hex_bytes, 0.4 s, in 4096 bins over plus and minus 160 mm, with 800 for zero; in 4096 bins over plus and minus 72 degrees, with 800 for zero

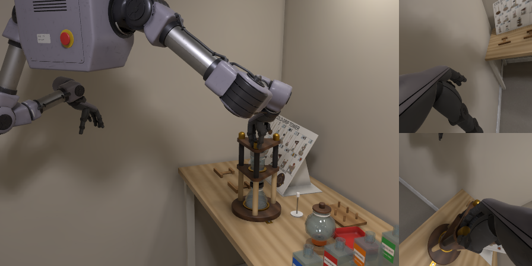R 201 407 1282, 1 100 -1, -39 1 92, 17, tips 16 31 124, 22 63 125, 5 64 125, -12 42 56, -28 40 51. L -470 415 1558, 1 100 0, -47 0 -88, 96, tips 15 12 123, 26 -105 124, 5 -106 125, -16 -106 122, -40 -102 103. Base. Camera 706, 0 27 96, 100 1 0

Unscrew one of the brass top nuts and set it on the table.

7F580A7F37F78052E9FAC800800800800800800800800800800800800800800800800800800800800800000800800800800800800800800800800800800800800800800800800
